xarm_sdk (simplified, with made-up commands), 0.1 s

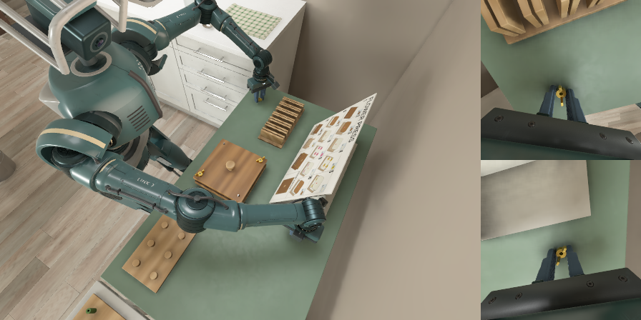R 633 -261 852, 0 0 -100, 91 -42 0, 21. L 461 354 852, -1 0 -100, -81 -58 0, 21. Base. Camera 478 -495 1680, -7 52 -85, 99 12 -1
right.set_servo_cartesian([632.7, -261.0, 852.1, 180.0, 0.2, 65.4])
right.set_gripper_position(166)
left.set_servo_cartesian([460.9, 353.9, 852.1, 179.9, 0.3, -54.6])
left.set_gripper_position(160)
base.move(0.0, 0.0, 0.0)

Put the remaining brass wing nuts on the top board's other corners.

right.set_servo_cartesian([632.8, -261.4, 851.0, 180.0, 0.3, 65.4])
right.set_gripper_position(82)
left.set_servo_cartesian([460.1, 353.6, 851.0, 179.7, 0.4, -54.6])
left.set_gripper_position(82)
base.move(0.1, 0.0, 0.0)
